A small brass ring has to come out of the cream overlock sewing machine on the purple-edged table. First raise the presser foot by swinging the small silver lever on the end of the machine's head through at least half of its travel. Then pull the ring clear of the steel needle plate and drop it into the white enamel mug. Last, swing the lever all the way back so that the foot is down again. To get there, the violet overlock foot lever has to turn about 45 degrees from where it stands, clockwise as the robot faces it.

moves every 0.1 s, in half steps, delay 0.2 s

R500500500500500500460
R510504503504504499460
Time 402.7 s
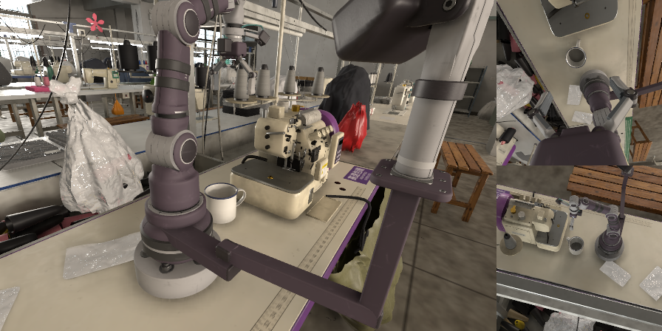C522 R490517397500600500581500442092e471488357

R524512508507510495460
R542520515512516493500
R554526521516522490460
R561530522517524489460
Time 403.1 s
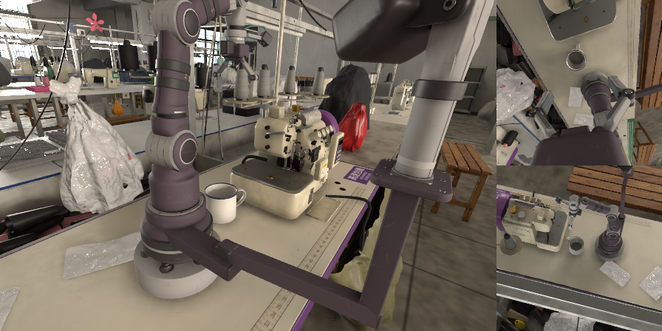C522 R492518398501600502579500439086e471488357

R563530522519526487460
R563530522518526485460
R563530522518526485460
R563532520517526483460
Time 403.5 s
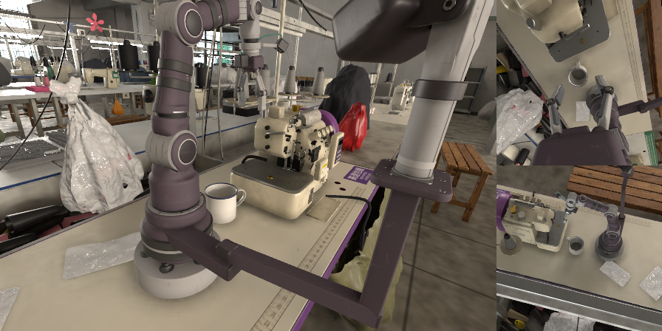C522 R503523402509599512569503428051e472489358

R561532520517526483463
R556534520517526483500
R552534519515526484500
R542534517513524484500
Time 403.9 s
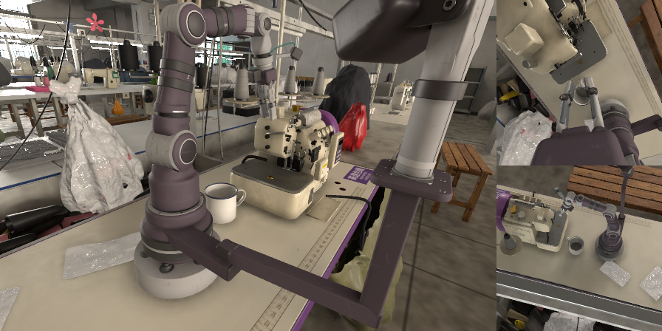C522 R513529405520596520558504418014e473489359

R531534516512520487500
R519534512509514490500
R510536505
R504540501
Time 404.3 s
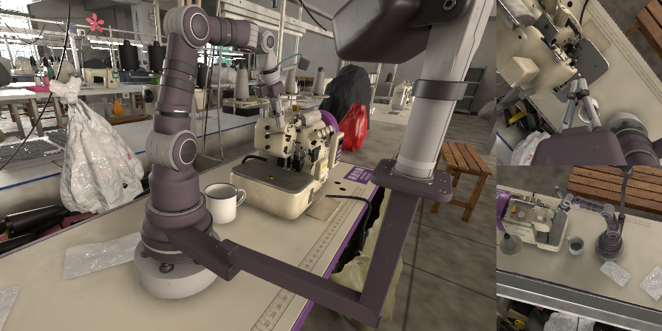C522 R520535408531592524546507412000e474489361

R504540499
R503542497
R503540497
R501532497
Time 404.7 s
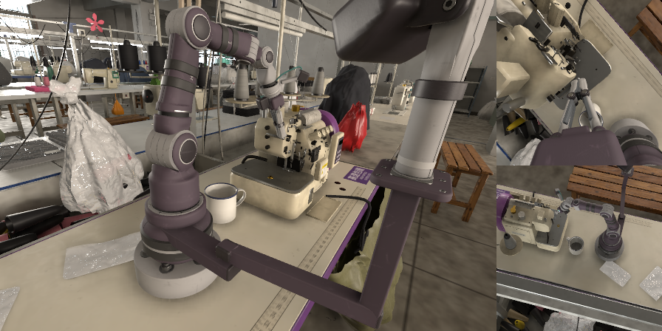C522 R522542409533591524545507411000e475490362

hold
hold
hold
R502500499
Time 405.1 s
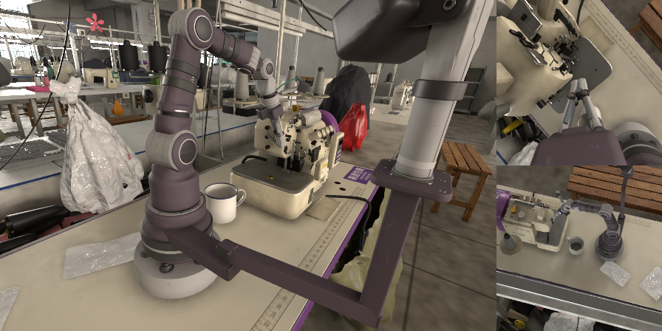C522 R522547408533591524545508411000e475490363

R509502488499498496500
R515508477499496492500
R513528472497490486500
R504552477498486484500
R491574499502480482500
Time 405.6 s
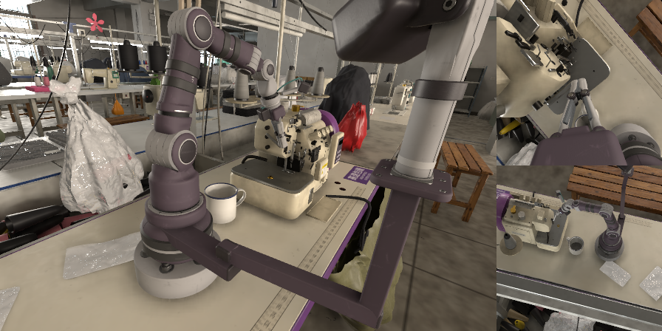C522 R523547407535591524546506411000e475490362

R479584523505478483500
R475578537507478485500
R480564539508482486500
R486548533507488489500
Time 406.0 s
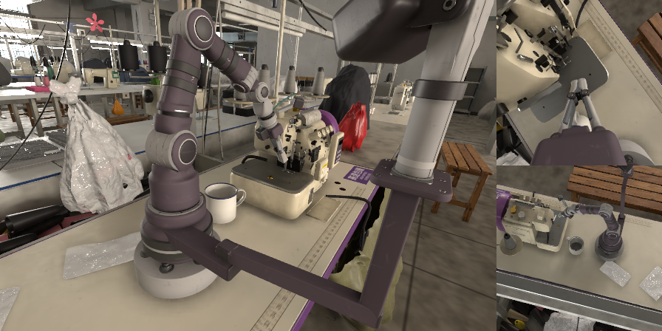C522 R522559406541586529555502417000e476490364

R492536524504490492500
R495528515
R498522507
hold
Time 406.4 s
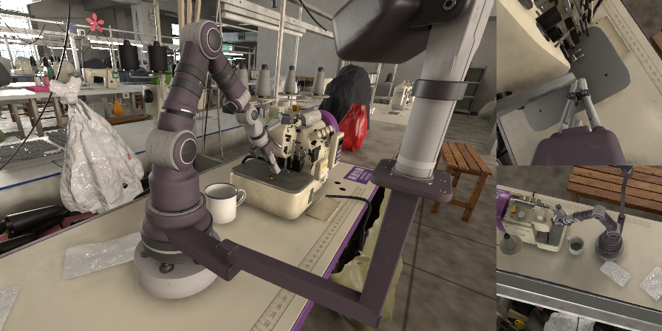C522 R520568412544582536562500422000e478493371

R500506500
hold
hold
R497502497497500503500
R491502493496500506500
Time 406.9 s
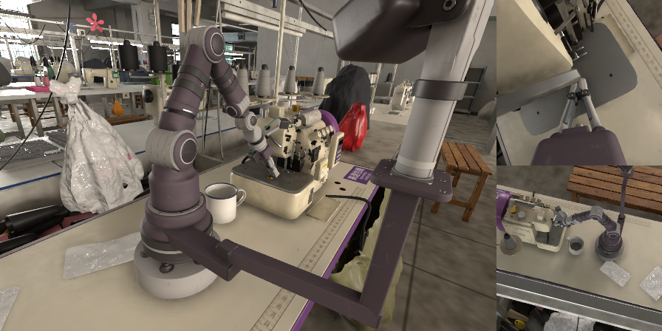C522 R519571412545582537563500423000e479495373

R488502490493500509500
R485502488490500512500
R483502487
R482502485494500507500
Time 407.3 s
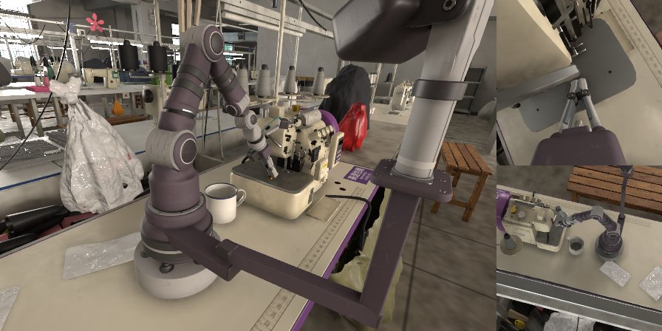C522 R518571411542584534563500423000e479494372

R482502485
R484502487
R485502488
R488502490
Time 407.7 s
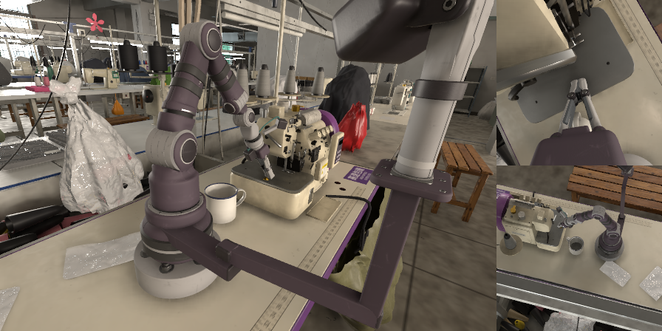C522 R515571409539586532563500423000e478493371

R493500494
R497498497
R500490500501498502500
R499482498504496505500
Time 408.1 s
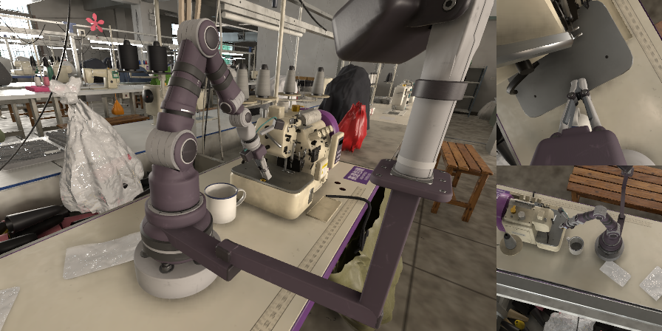C522 R514571408539587532564500423000e477492369

R490480489507494508500
R480482480510494509500
R481490483509494507500
hold
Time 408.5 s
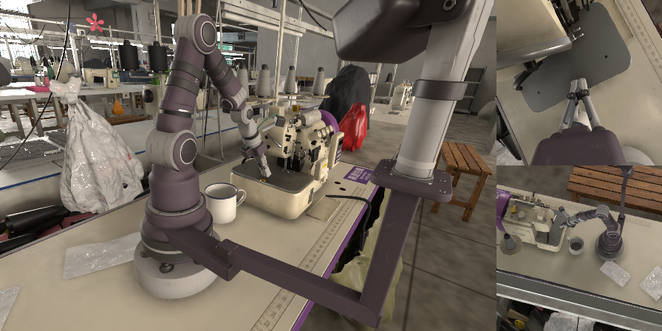C522 R513568407535587535565504424000e476491367

hold
hold
R499500498512534515524
R499500498524568530500
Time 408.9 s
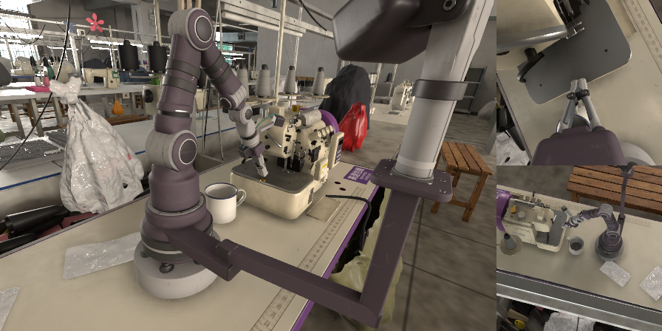C522 R511567405532586538567508426000e475490363

R500500500534594541500
R500500500537600544500
R500500500539602543500
R500500500539602543500
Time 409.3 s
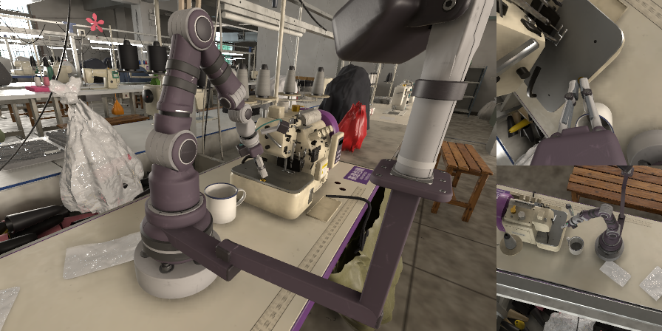C522 R511567405533587538530528409009e475490363

R500500500537602544500
R500502500537594542500
R500516500526566531500
R500530500514534516500
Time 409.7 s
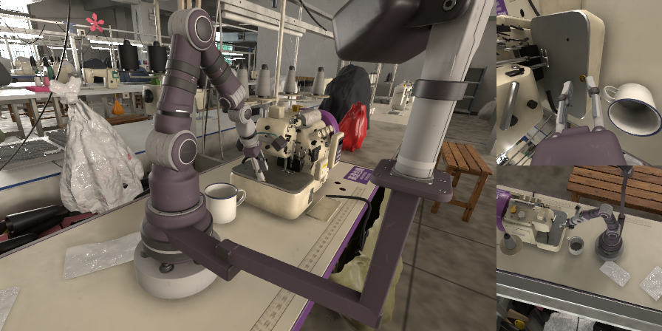C522 R511567405533587537464548420024e475490363

R499532498
R499524498500502500500
R497514497
R497506497
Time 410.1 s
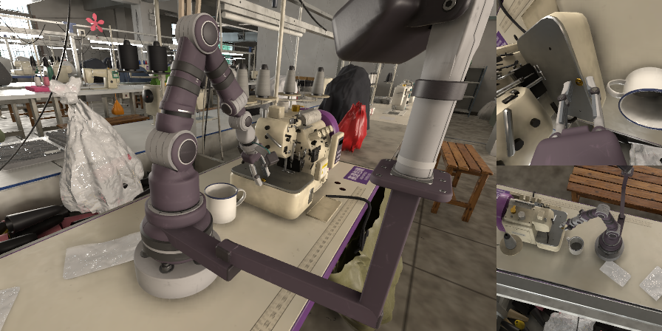C522 R511572405532587538443550435024e477491366

R497502497
hold
hold
hold
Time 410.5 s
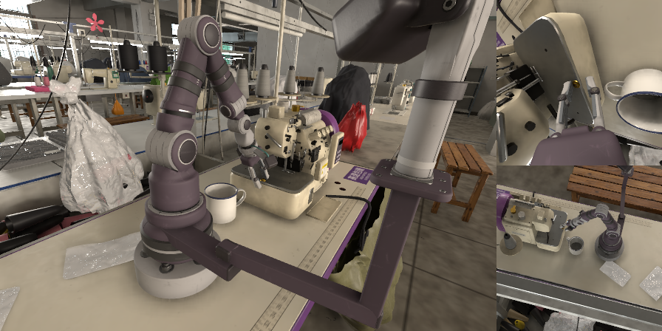C522 R510573404533587538443550434024e478492367

hold
R500500500500500500476
hold
hold
hold
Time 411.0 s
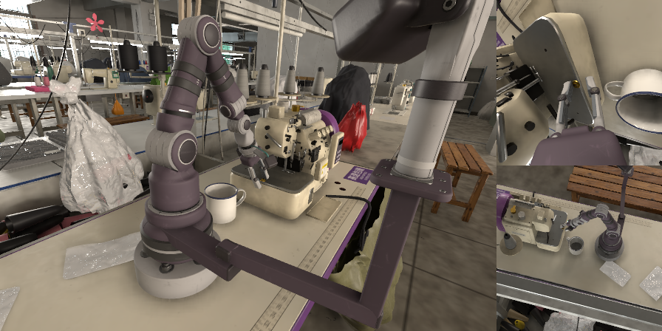C522 R510573404533587538444550434024e478492367

hold
hold
hold
hold
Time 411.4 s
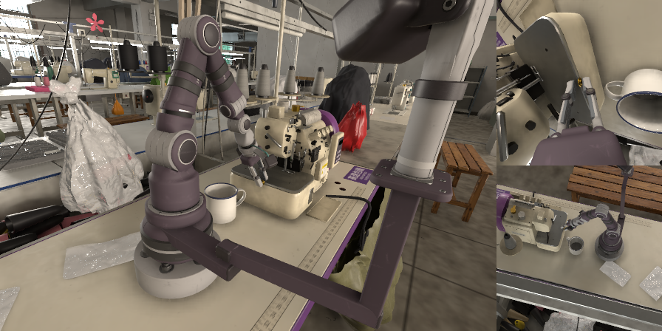C522 R510573404533587538444550434012e478492367

hold
hold
hold
hold
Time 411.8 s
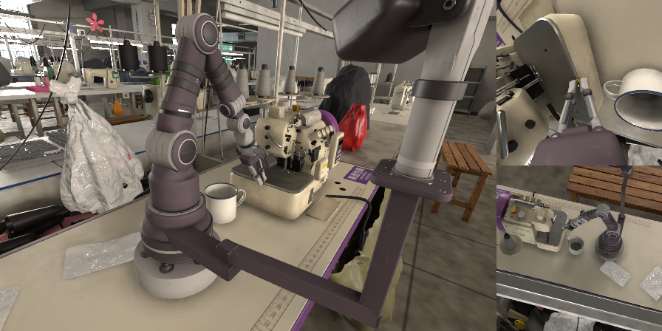C522 R510572404532587538443550434004e477491366

R503502503
R501498502
R499492498
R495486498500500500500
R483482494495498504500
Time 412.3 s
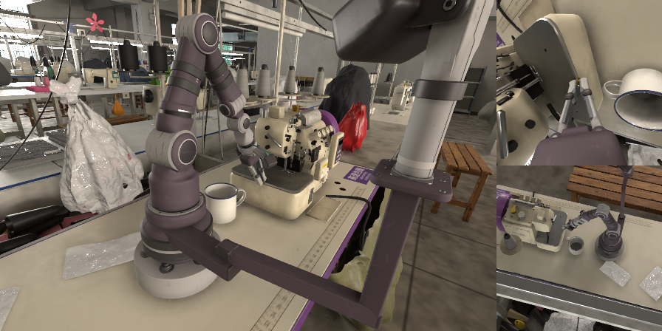C522 R510572403532587537443549434004e477491366

R468484493487496511500
R443494485478494516500
R425502481475492520500
R439506484480494516500
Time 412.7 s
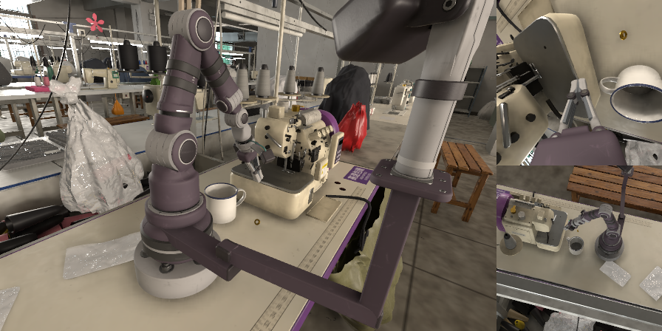C522 R507570402530589535443546432000e475490363

R467504491
hold
hold
R508494480498496507524
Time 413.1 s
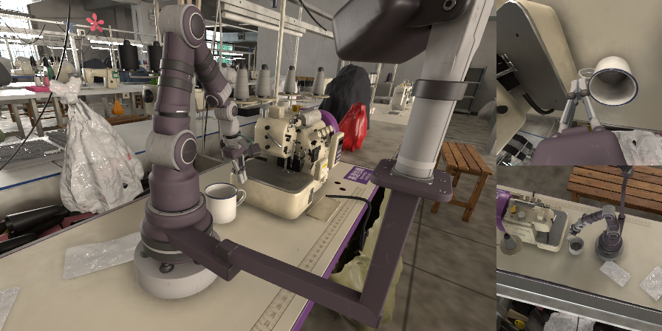C522 R497570400520595525442532425000e472489361

R514490457495492515500
R520496427494486524500
R521510405493482528500
R520526391495480532500
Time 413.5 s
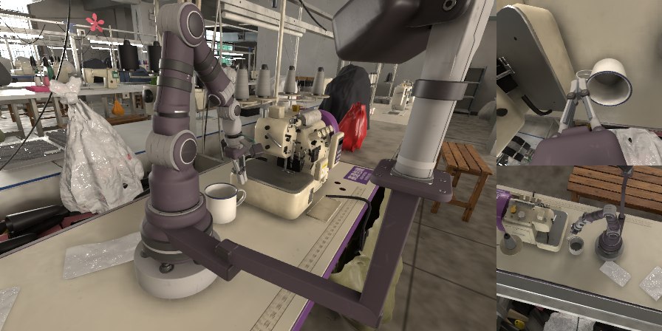C522 R498569397516596524442529424000e472489359

R515540384493480532500
R508548382494482530500
R501552380495482527500
R493554381495482527500
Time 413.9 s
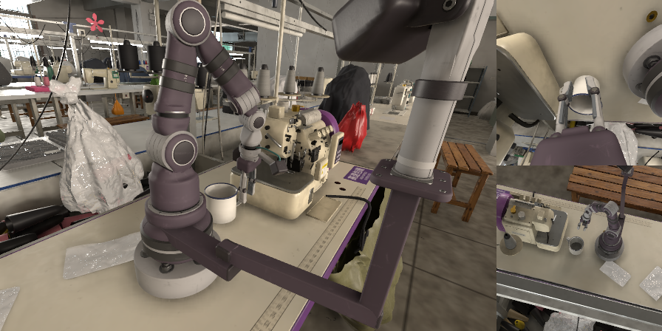C522 R501573379496598521447516417024e477489357

R483554385497482527500
R474552401496482525500
R469548420498484524500
R470544447499486520500
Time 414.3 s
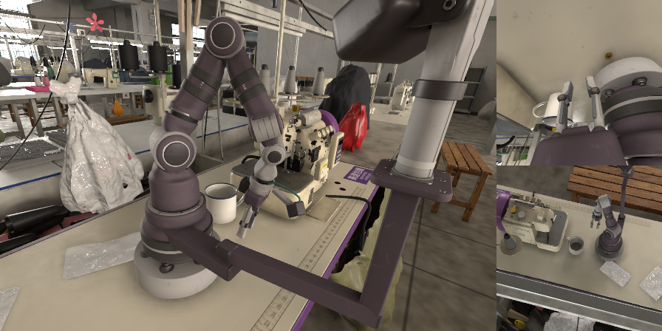C522 R501582359478596518455506411024e492495358

R476536468500490517500
R484524487
hold
hold
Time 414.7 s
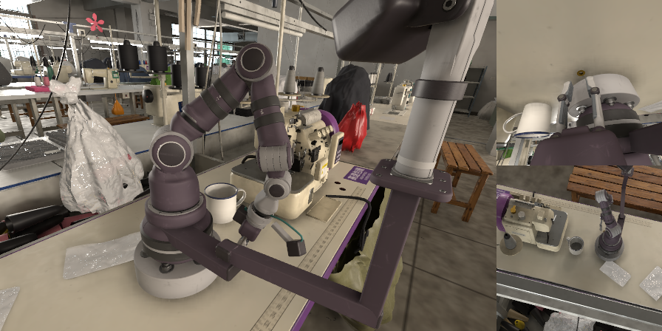C522 R496590348464592516462501408024e503504356

hold
R500508500
R502514499
R502518499
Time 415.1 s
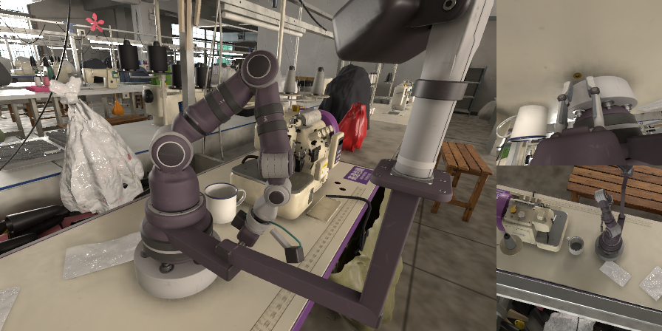C522 R495591347462591515463500407024e504505356

R500516500
R500510500
hold
hold
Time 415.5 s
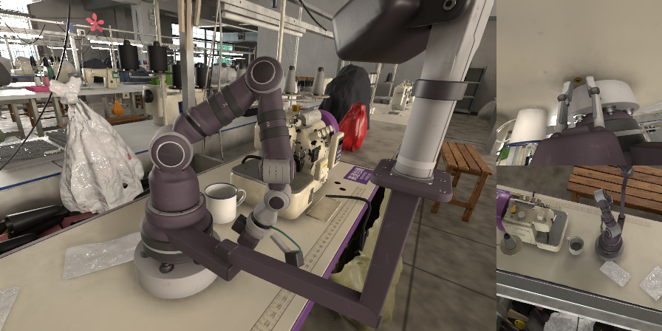C522 R495594347462591515463500407024e506507356

hold
R500502500
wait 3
R500502500500500500490
R500502500500500500490
R500500500500500500490
hold
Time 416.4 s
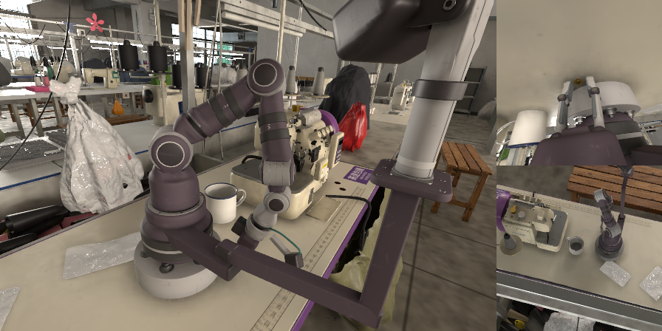C522 R495594347462591515463500407024e506508356

R498502501500500500491
hold
hold
hold
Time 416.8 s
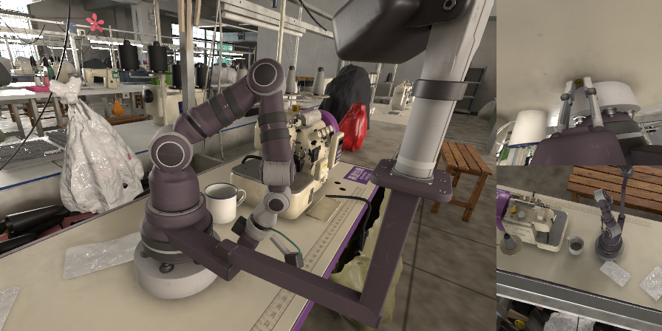C522 R495594347462591515463500407016e506508356

hold
hold
R500496500
R503488501
R508478505499500498500
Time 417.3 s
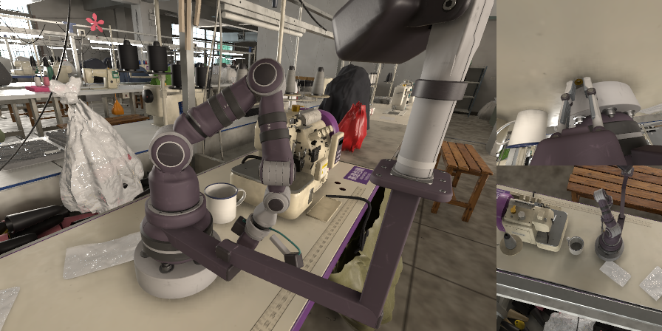C522 R495594347462591515463500407015e506508356

R518472515501498496500
R525462533501500491500
R526452554503502490500
R515442582503504490500
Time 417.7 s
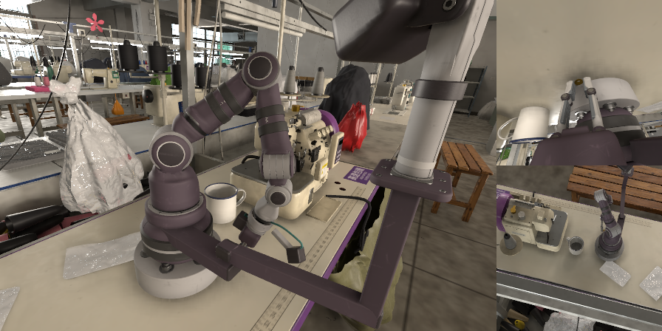C522 R496591348463592515463500407015e504505356

R502438604505504492500
R485438616508504493500
R471440619509504495500
R463444620509504495500
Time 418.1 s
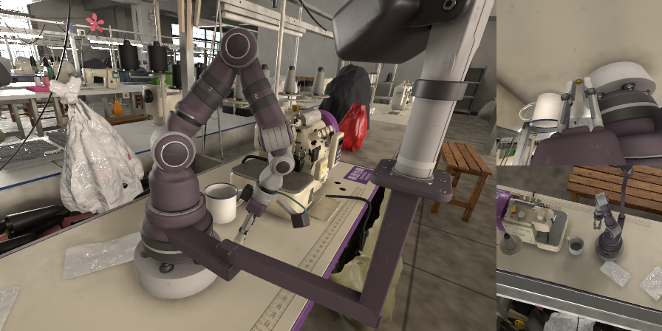C522 R499582360469594516462503408015e493496360

R458450619508504493500
R454470613508506493500
R450492601508506493500
R456516571506506493500
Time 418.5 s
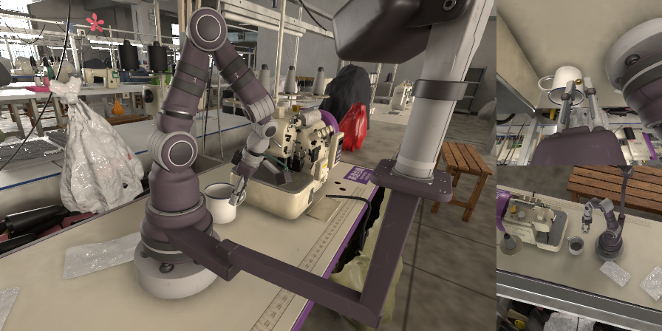C522 R494572381474594520460509409015e480490359

R466530540504504492500
R481528513
hold
R498504501
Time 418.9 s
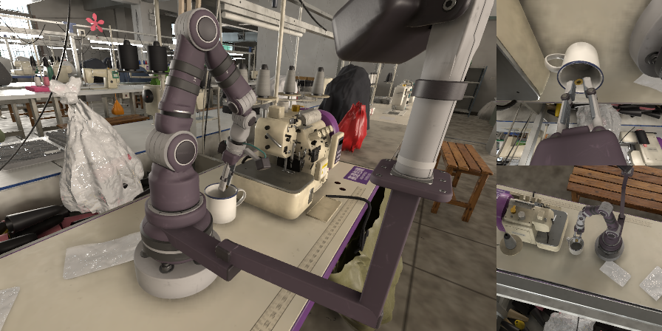C522 R486573395479595524458513410015e478490363

hold
hold
R500500500500500500510
hold
hold
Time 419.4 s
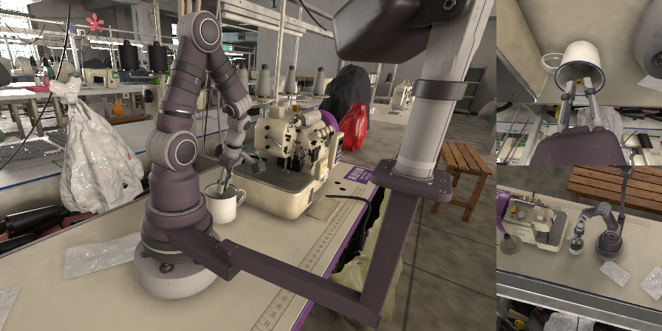C522 R485575396480595524458514411015e478491364

hold
R503498501502502499500
R521484510512504498500
R542468521524508496500
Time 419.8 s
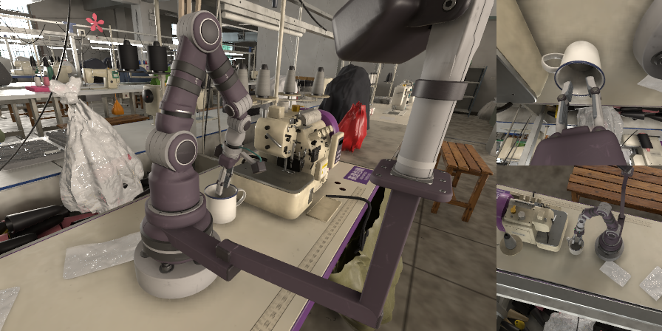C522 R485575396480595524458514411025e478491364

R565458532534512494500
R578458538540514492500
R587458541542514491500
R587460541543514491500
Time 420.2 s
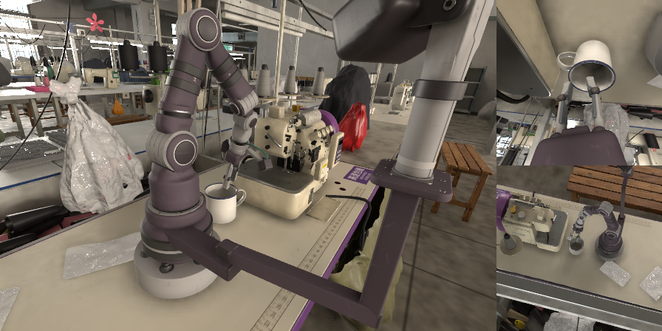C522 R491570399483592536454525415025e479490361

R584460537542514491500
R576464534539514490500
R561470527531512493500
R544476522524508496500
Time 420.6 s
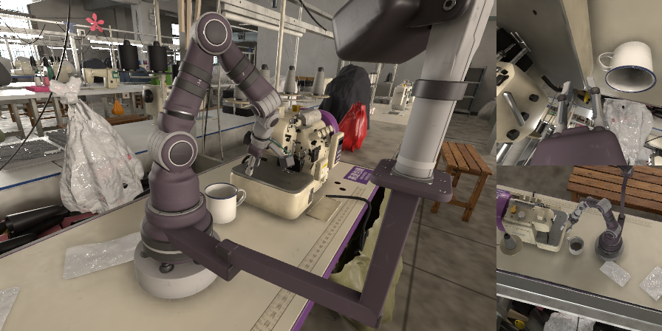C522 R506563406491580559450548428025e484492362

R524486513514504497500
R511492507508502497500
hold
hold
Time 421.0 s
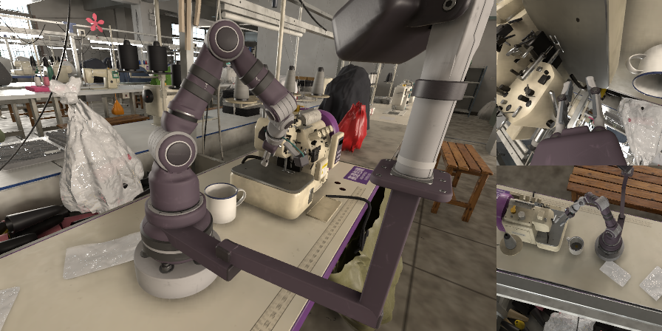C522 R515559410497570571448560439025e488494362

hold
R505492496
R510482492
R515470488
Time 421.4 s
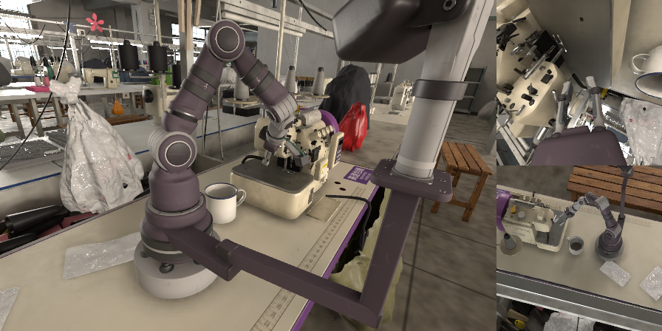C522 R516558410498569572448561440025e489494362

R515462488
R514462491
R511466494
R508474497
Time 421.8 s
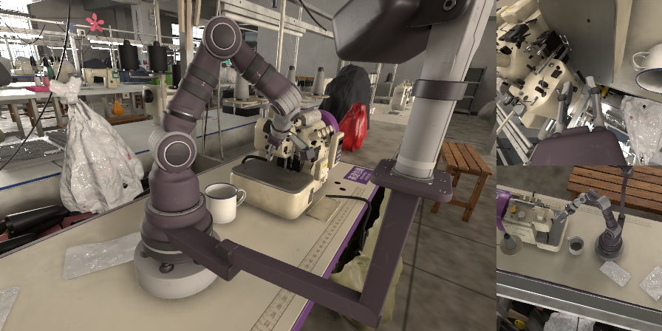C522 R518553408498569572448561440024e487493360

R504482499
R502488499
R500494500
R496496495
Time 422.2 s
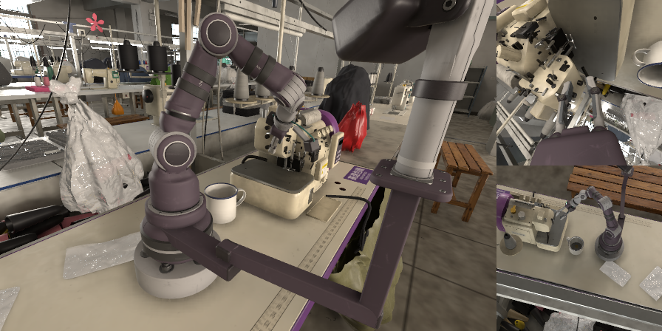C522 R519549407498570572448561440025e486492359

R489496487
R478490470
R470486458
R474488465
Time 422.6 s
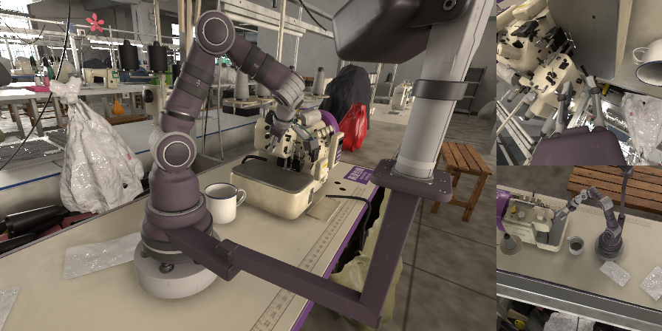C522 R518548406498569572448561440025e485492358

R485494482
hold
hold
hold
